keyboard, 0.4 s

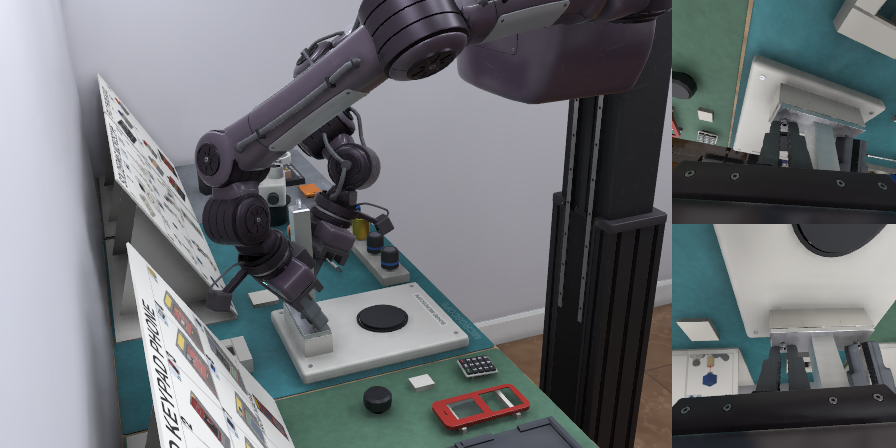R -83 521 972, -46 87 -20, 40 0 -92, 8. L -53 521 892, 42 86 29, -57 1 82, 8. Base. Camera 595, -2 39 92, 100 4 0

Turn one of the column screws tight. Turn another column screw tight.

R> a1 w1 z15 L> z15
